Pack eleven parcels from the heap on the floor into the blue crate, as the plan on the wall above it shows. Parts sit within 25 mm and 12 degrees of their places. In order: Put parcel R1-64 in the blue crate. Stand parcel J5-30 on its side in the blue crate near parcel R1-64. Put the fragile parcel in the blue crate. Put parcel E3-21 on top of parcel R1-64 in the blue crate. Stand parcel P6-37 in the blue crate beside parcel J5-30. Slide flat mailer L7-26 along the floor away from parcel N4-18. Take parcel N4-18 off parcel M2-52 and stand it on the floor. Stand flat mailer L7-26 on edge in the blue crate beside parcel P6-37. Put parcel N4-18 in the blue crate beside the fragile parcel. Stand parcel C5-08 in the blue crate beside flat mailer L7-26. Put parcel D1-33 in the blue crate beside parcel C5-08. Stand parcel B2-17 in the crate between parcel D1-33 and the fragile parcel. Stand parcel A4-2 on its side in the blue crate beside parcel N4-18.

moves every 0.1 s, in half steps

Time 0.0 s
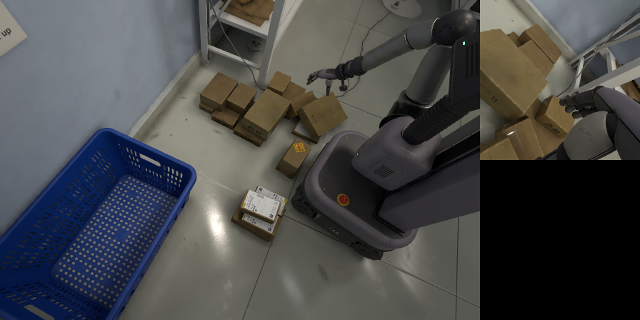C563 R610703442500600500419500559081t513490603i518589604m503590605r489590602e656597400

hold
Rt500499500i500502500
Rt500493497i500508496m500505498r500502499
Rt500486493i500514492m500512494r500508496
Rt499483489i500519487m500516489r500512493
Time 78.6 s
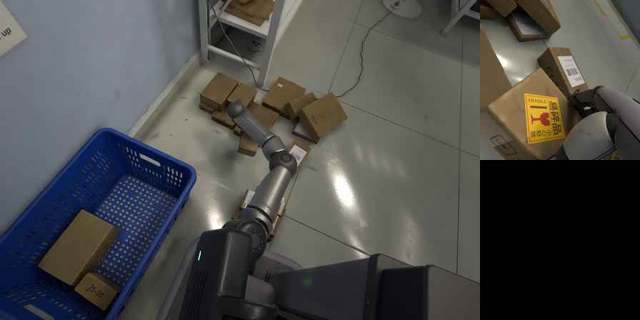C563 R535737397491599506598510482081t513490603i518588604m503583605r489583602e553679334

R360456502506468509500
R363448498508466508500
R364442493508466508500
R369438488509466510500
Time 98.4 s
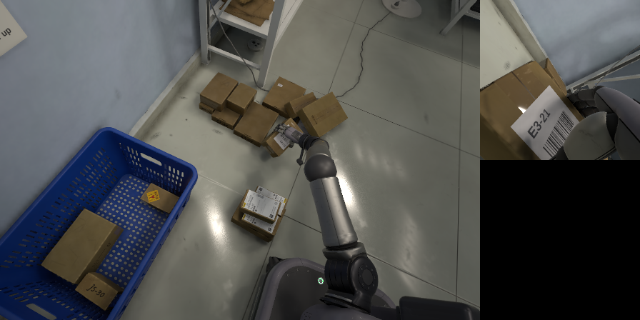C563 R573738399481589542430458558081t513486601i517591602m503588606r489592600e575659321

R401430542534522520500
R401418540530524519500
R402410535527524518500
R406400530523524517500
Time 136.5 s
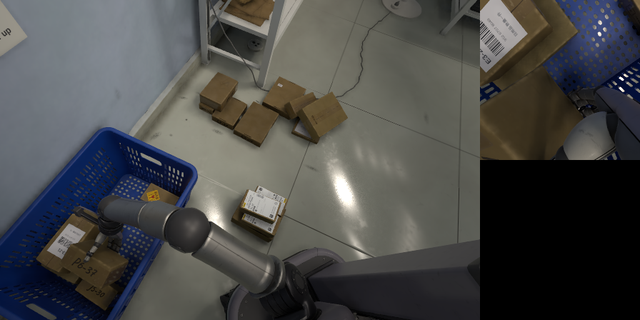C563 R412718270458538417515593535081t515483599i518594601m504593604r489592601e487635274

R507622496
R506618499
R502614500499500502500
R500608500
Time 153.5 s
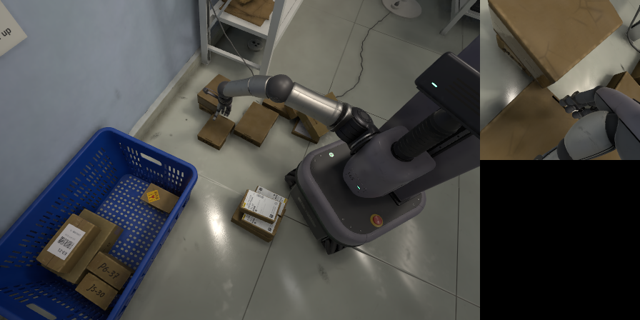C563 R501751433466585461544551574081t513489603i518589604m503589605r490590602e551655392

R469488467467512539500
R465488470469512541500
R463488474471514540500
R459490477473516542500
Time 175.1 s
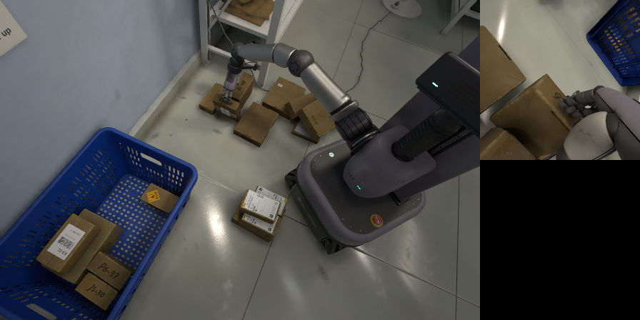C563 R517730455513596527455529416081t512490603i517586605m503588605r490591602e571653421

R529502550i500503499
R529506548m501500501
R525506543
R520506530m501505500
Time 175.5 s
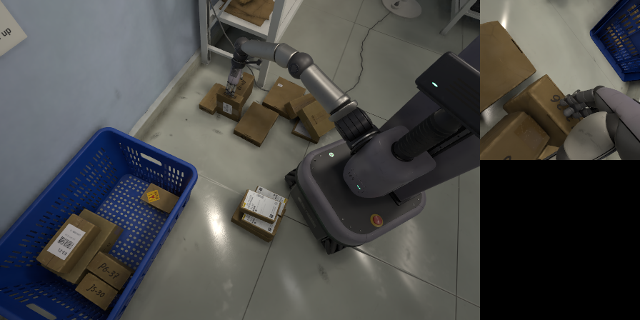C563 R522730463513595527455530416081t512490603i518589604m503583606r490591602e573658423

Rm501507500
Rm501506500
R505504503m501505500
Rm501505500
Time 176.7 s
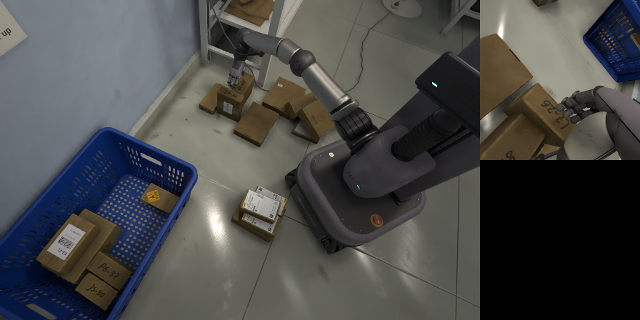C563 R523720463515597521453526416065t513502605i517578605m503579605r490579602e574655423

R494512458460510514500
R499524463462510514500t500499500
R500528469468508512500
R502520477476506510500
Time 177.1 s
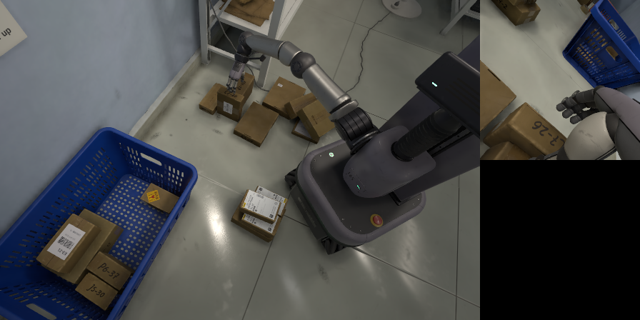C563 R522723456509600500447504415066t513500604i517578605m504578605r490579602e576660426

R503512487
hold
hold
hold
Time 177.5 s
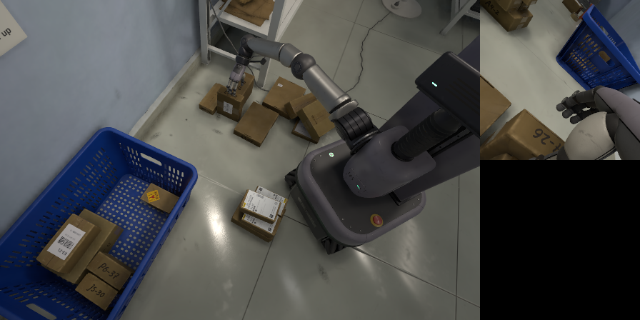C563 R522725455506600494446498416066t513500604i517578605m504578605r490579602e577661427

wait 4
R502500500
hold
hold
B502496499
B506487497
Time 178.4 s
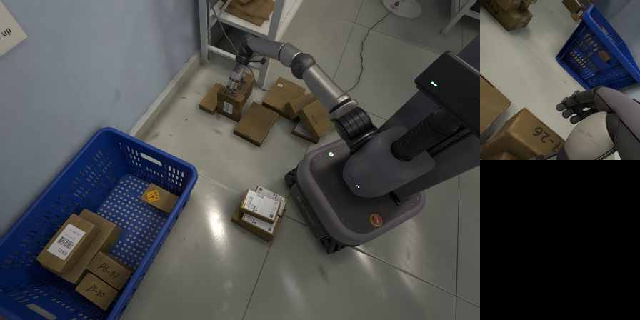C563 R522725456506600494446498416066t513500604i517578605m504578605r490579602e577661427

B511477494
B512475494
B508484496
hold
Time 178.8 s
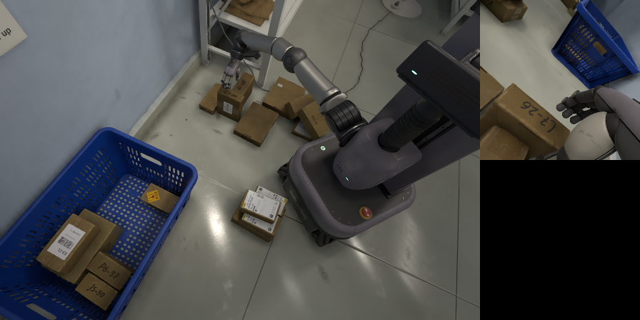C563 R516726464506600493445498417066t513500604i517578605m504578605r490579602e571661435

R501492498
hold
hold
hold
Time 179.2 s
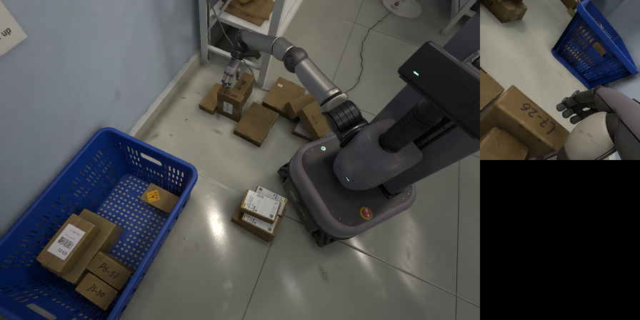C563 R516725463506600494445498417066t513500604i517578605m504578605r490579602e571661434

R503506489500496502500
R507510478501494504500e495468495
R504506466504488507500e492446485
R502494460508486508500e486430477
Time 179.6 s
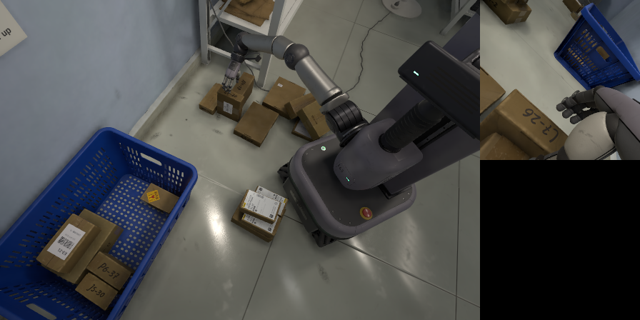C563 R517726460504600495448497414066t513500604i517578605m504578605r490579602e570657433

R499484463510486508500e487432474
R501476471510490508500e489438474
R499480482
hold
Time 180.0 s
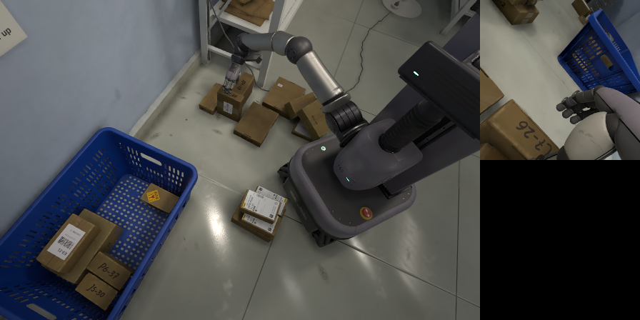C563 R516723455500600500453500412066t513500604i517578605m504578605r490579602e569646429

hold
hold
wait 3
R502522500
R502546500e488530501
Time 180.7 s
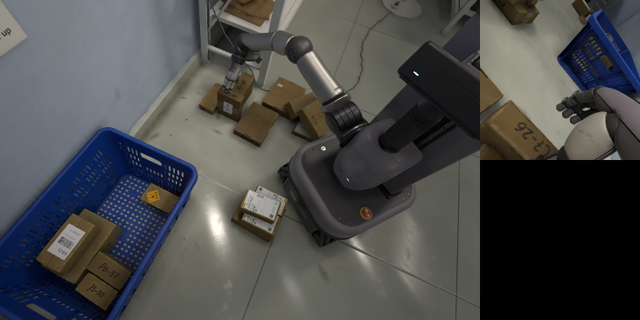C563 R516724455500600500453500411066t513500604i517578605m504578605r490579602e569646429

R502564500502500500500
R500568500
R500564500
R500554502
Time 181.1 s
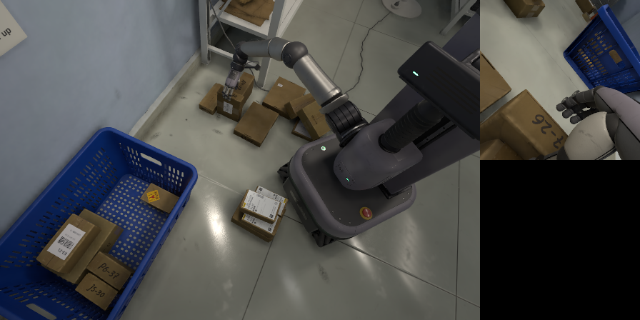C563 R516735455500600501454501411066t513500604i517578605m504578605r490579602e567653430

R502536501
hold
hold
hold
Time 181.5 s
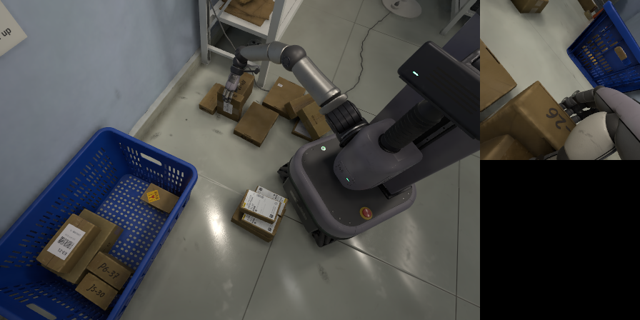C563 R517739455500600501453501411066t513500604i517578605m504578605r490579602e567656431

hold
hold
hold
R498498499
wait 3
Rt500505500i500496500m500496500r500496500
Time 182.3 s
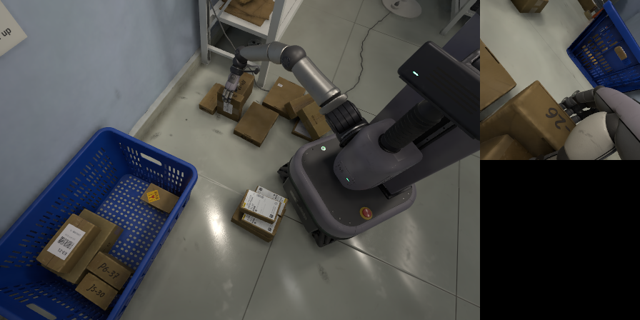C563 R516739455500600501453501411066t513500604i517578605m504578605r490579602e567657431

Ri500495500m500495500r500495500
Rt500505500m500495500r500495500
Rt500505500i500495500m500495500r500495500
Rt500505500i500495500m500495500r500495500
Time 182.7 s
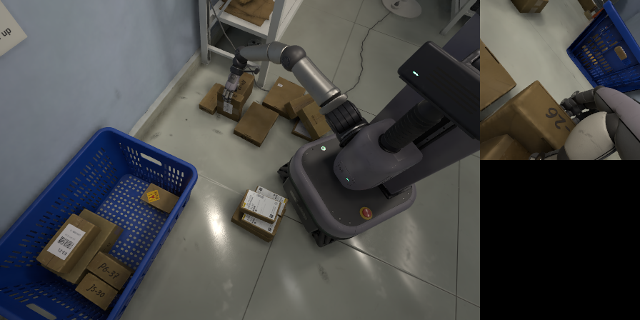C563 R516739455500600501453501411055t513506604i517573605m504573605r490573602e567657431

Rt500505500i500495500m500495500r500495500
Rt500505500i500495500m500495500r500495500
Rt500505500i500495500m500495500r500495500
Rt500504500i500495500m500495500r500495500
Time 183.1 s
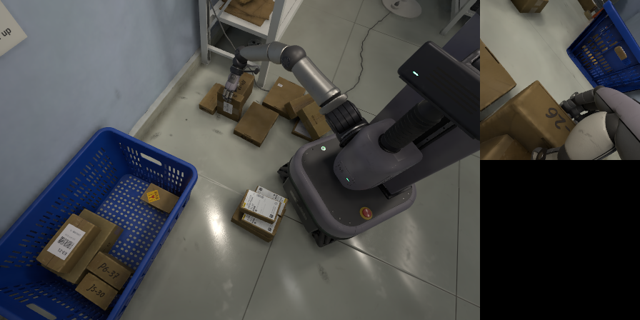C563 R516739455500600501453501411043t513511604i517567605m504567605r490567602e567657431

Rt500499500i500495500m500497500r500495500
Rt500504500i500498500m500499500r500499500
Rt500512499i500496499m500498499r500499500
Rt501520497i500492499m500496499r500498500
Rt501520496i500491498m500495498
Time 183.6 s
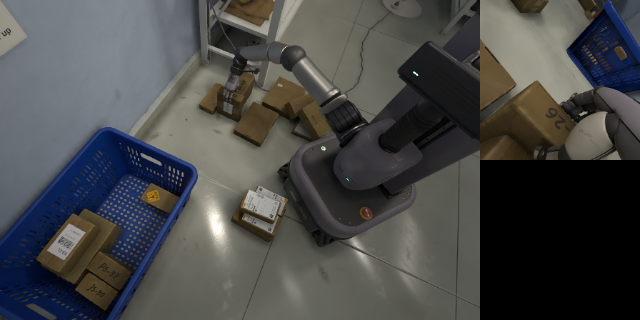C563 R516739455500600501454501411039t513513605i517565605m504565605r490566603e567657431

R500494498t501520496i500489498m500493498r500497499
R500476498t501519496i500488498m500492498r500496499
R499450496498498500500
R494424493498500500500m500493499r500497500
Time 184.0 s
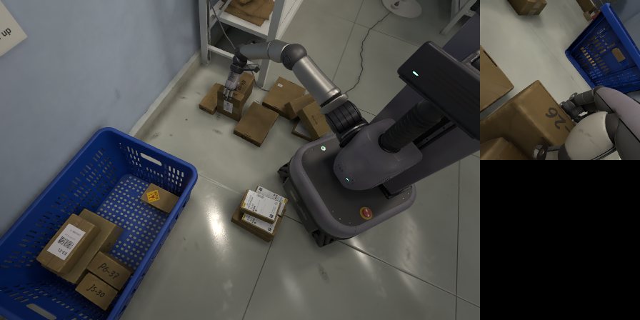C563 R516735455500600500454500411038t513514605i517564605m503564605r490565602e567655431

R487404489500502498500
R469396483499508494500
R451390479499514490500
R435390473501520487500
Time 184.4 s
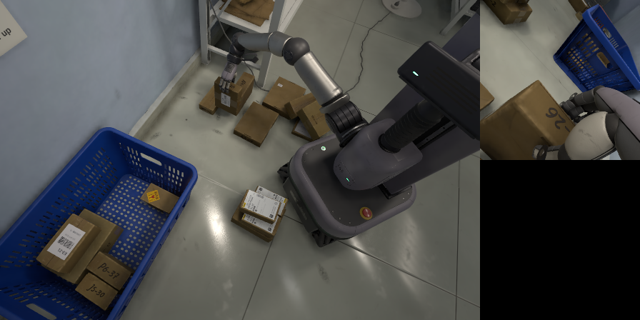C563 R511719452503600500450501414038t513513605i517564605m503564606r489565602e566646427

R426390469503526487500
R425390463503530487500
R426388461503530487500
R430386458505532488500
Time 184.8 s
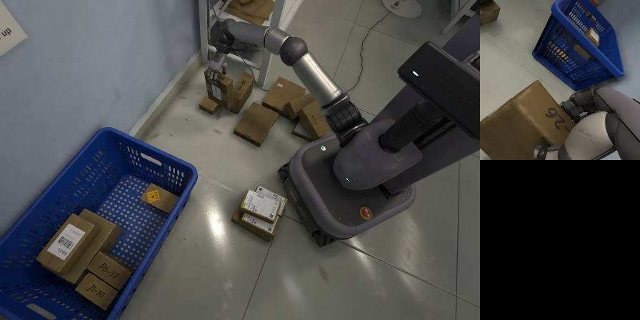C563 R499701447511599500437507423038t513514605i517564605m503564606r489565602e561641420

R435384457506532492500
R441380453509532494500
R449378453509532496500
R457378453510532498500
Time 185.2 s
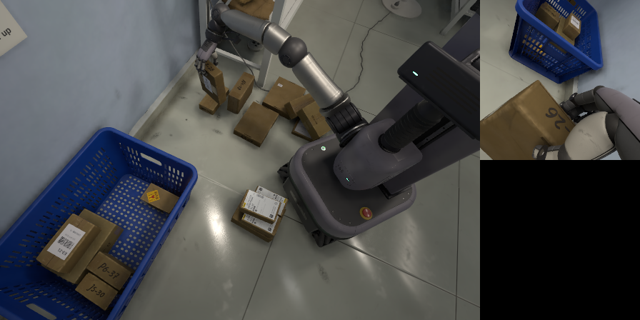C563 R489683439515599503424513436038t513514605i517564605m503564606r489565602e558635412

R464382456508530500500
R474398461506526500500
R482420470506520500500t499519496r500497499e496478466
R491450482
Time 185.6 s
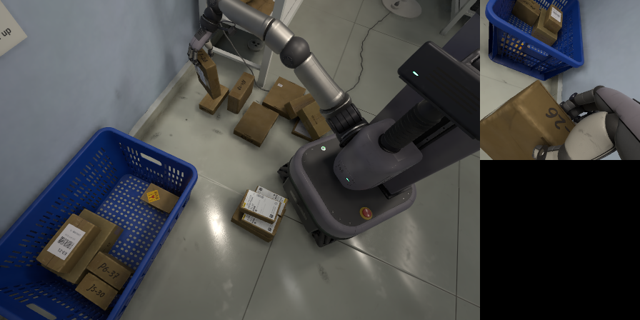C563 R485667434515599504416515448038t513513605i517564605m503564606r489565602e557630406

R496474491502506501500
R499490496
hold
hold
hold
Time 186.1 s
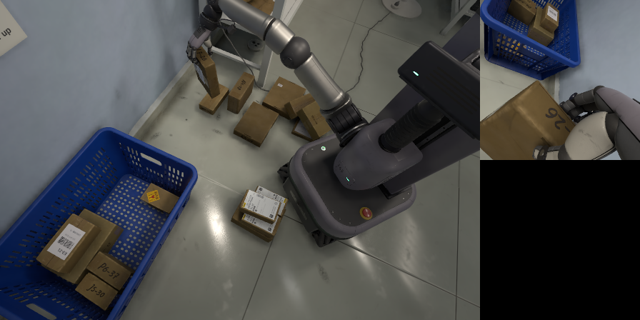C563 R484666433515599505415515449038t513513605i517564605m503564606r489565602e557629404

B499504504
B495514515
B490529530
B486542542
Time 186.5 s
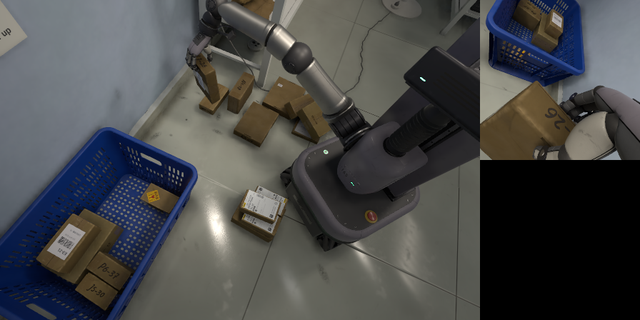C563 R485666421515599505418515446038t513513605i517564605m503564606r489565602e559629396

B483549550
B482551553
B483548551
B486541543
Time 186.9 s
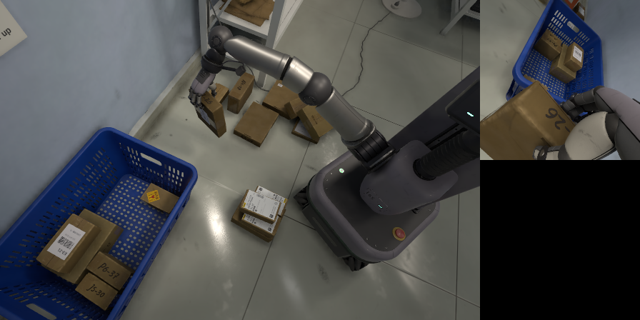C563 R491665379514599508427515433038t513513605i517564605m503564606r489565602e568629366

B490529531
B495514515
B502504503
B511505499
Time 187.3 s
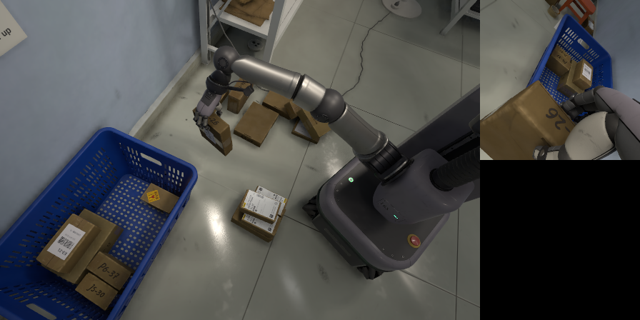C563 R495666364513599508431515429038t513513605i517564605m503564606r489565602e573629355

B521513500
B530520500
B538525500
B544530500
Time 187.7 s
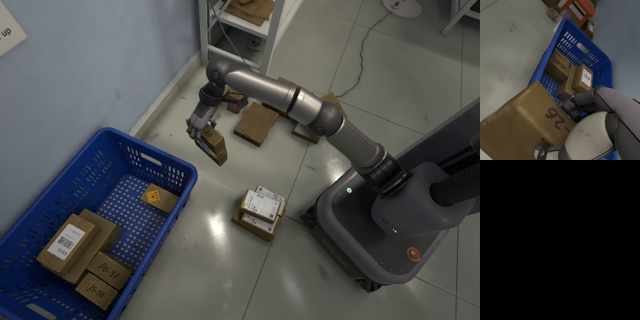C563 R490665350513599508431515429038t513513605i517564605m503564606r489565602e568629342

B549533500
B552535501
B554536501
B554536500
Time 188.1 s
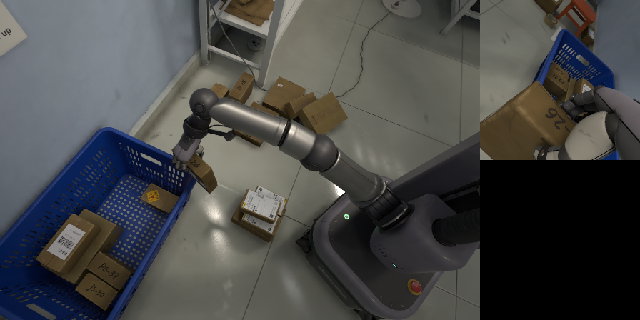C563 R482666324513599508431515429038t513513605i517564605m503564606r489565602e560629315

R502496500 B551534500
B547532501
B542528501
B536523500
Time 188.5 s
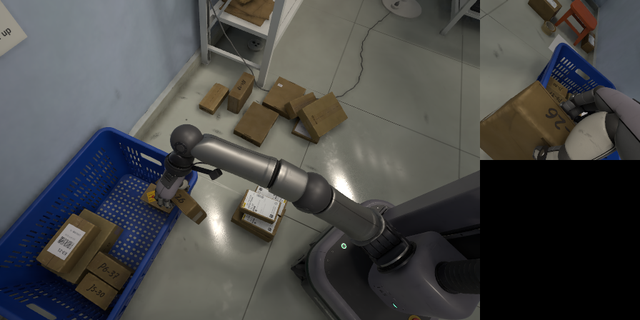C563 R475666302513599508431515429038t513513605i517564605m503564606r489565602e552629291

B527518500
B518512500
B509506500
B506500500
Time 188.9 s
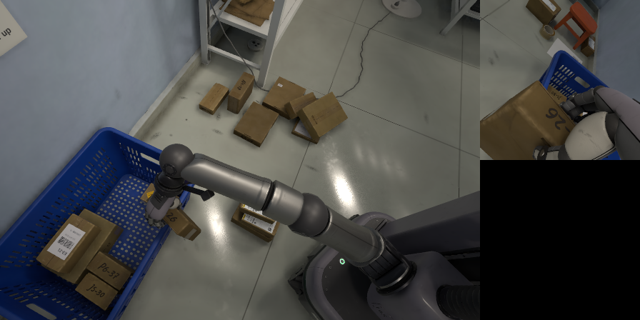C563 R471666289513599508431515429038t513513605i517564605m503564606r489565602e549629281

B512494500
B525489500
B538485500
B547482499
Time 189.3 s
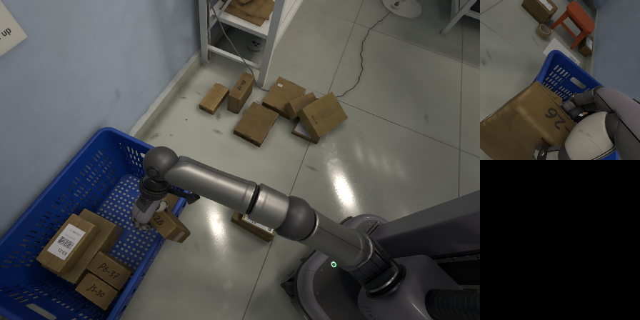C563 R461665286513599508431515429038t513513605i517564605m503564606r489565602e538629278

B553479499
B556478500
B557477500
B556478500
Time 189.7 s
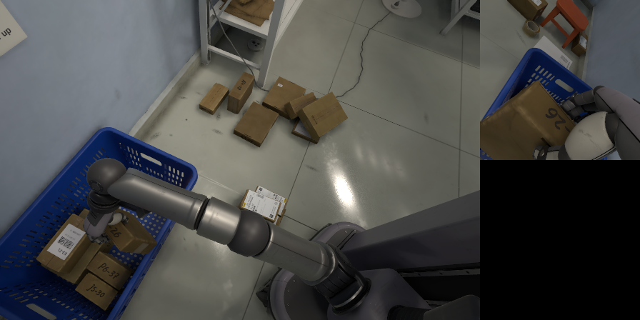C563 R436665279513599508431515429038t513513605i517564605m503564606r489565602e513629270

B552480500
B544483500
B535486500
B524490500
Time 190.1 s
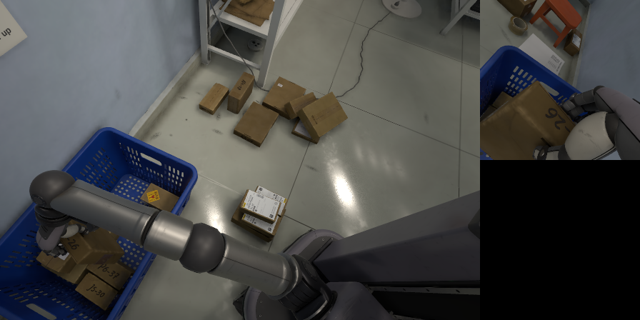C563 R415666272513599508431515429038t513513605i517564605m503564606r489565602e493629264

B512495500
hold
hold
hold
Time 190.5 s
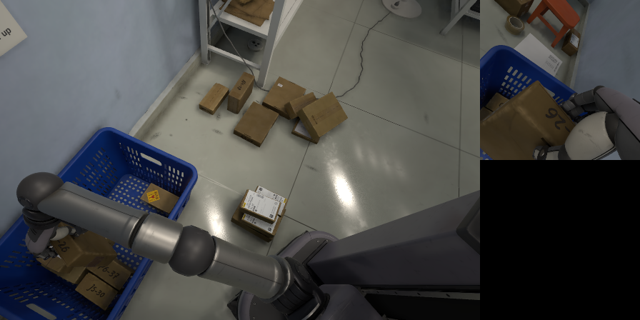C563 R412665272513599508431515429038t513513605i517564605m503564606r489565602e490629263

hold
hold
R502498500
R505506505499494502500
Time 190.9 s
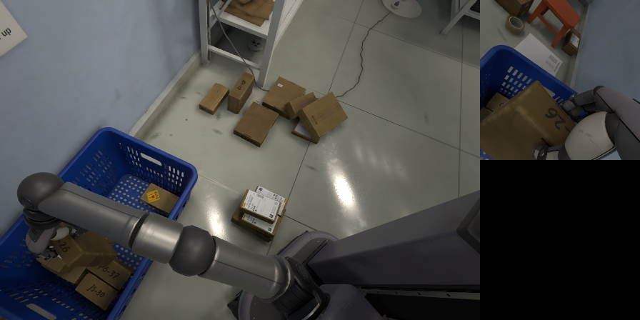C563 R412666272513599508431515429038t513513605i517564605m503564606r489565602e490629263

R509518510497488503500
R514536513493480506500
R518554512490472509500
R521568509488466511500
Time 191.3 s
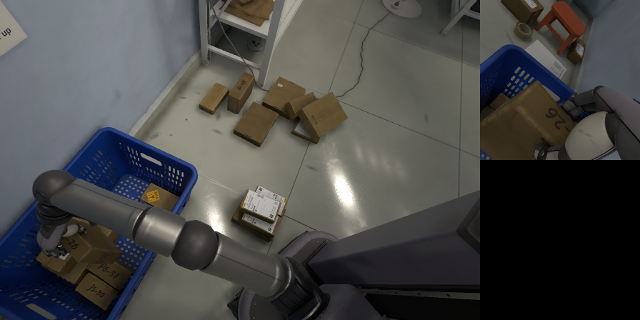C563 R414672274509599505440510421038t513513605i517564605m503564606r489565602e491628265

R522572505489464513500
R519564503491468513500
R516550500492474510500
R512530499494484508500
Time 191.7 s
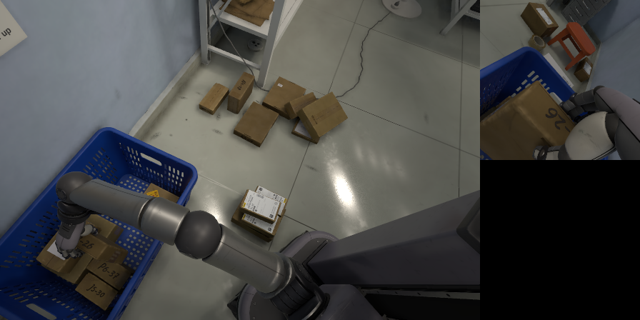C563 R417683274502600501454502411038t513513605i517564605m503564606r489565602e492628270

hold
hold
R502498500500498500500
hold
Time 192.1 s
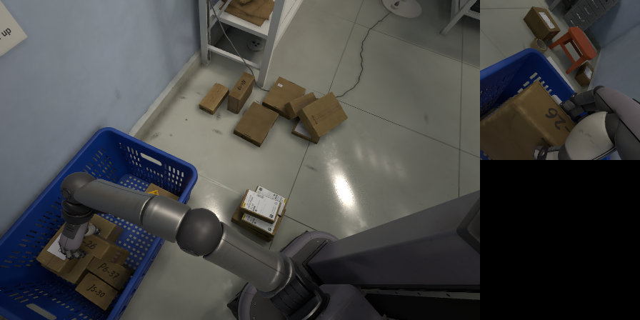C563 R417684274501600500456500410038t513513605i517564605m503564606r489565602e493628272

hold
hold
R502518500
R502544500500500502500
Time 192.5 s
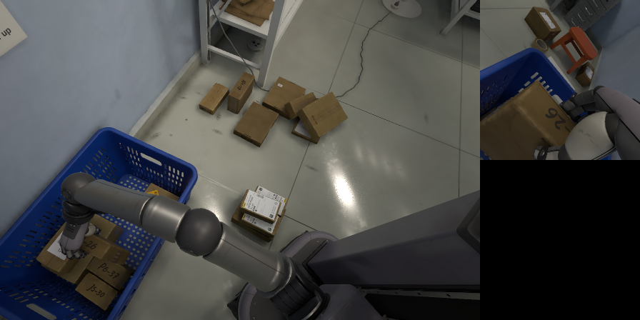C563 R417686274501600500456501410038t513513605i517564605m503564606r489565602e493629272

R504578499i499489498r501497500
R503598497501500504500e487522505
R503608497
R504608499
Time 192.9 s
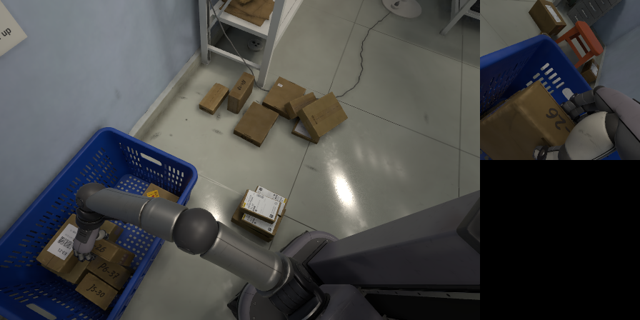C563 R418702274500600500456500410038t513513605i517564605m503564606r490565602e491632273

R502602500
R502596500
R500590500
R500588500
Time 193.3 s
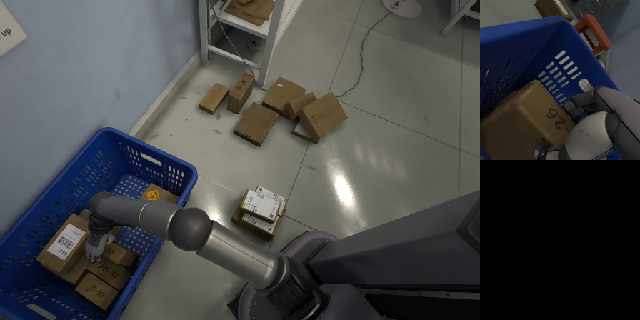C563 R418718274500600500456500410038t513513605i517564605m503564606r490565602e488639275

R498586500
R498584500
R498570500
R498556499
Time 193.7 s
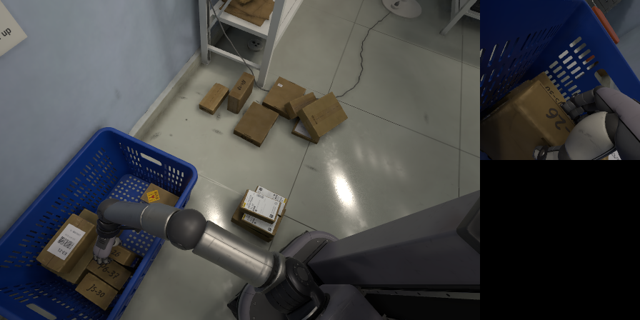C563 R417732274500600501456500410038t513513605i517564605m503564606r490565602e485648277

R497542497
R497534495
R497522497
hold
